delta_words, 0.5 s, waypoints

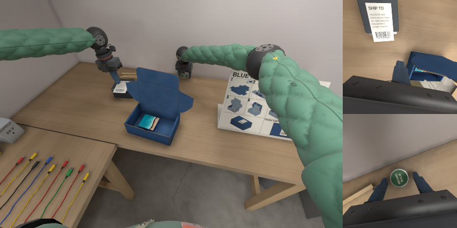R 99 630 933, 12 94 32, 94 0 -35, 68. L -275 463 631, 17 98 -6, 92 -18 -34, 0. Base. Head 2 48. Camera 656, 0 75 66, 100 0 0

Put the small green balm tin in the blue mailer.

R down 11 near 1 tipaway 0 close 40 L up 1 open 1 B500500500 E501500
